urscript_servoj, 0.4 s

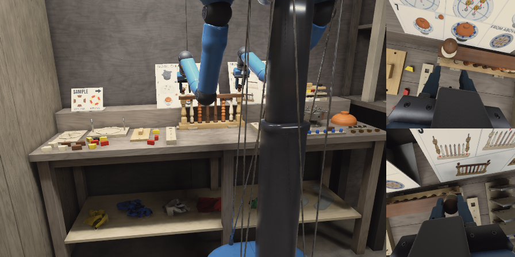R joints -21 31 91 -7 -101 18, 633 -34 260, 36 1 -93, 0 -100 -1, 30. L joints 15 13 115 8 -99 -12, 568 320 260, 51 0 -86, 0 -100 0, 43. Torso joints 823. Base. Camera -1044 427 478, 96 -9 -27, -10 -99 -3
servoj([-0.3617, 0.5347, 1.5845, -0.1196, -1.7695, 0.3161]) # right
rq_move(174) # right
servoj([0.2696, 0.2338, 2.0107, 0.1370, -1.7311, -0.2136]) # left
rq_move(138) # left
set_torso([0.823])
set_base([0.000, 0.000, 0.0000])

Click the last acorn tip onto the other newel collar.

servoj([-0.3602, 0.5285, 1.5587, -0.1175, -1.7497, 0.3177]) # right
rq_move(255) # right
servoj([0.2685, 0.2369, 2.0071, 0.1362, -1.7314, -0.2129]) # left
set_base([0.000, 0.000, -0.0001])
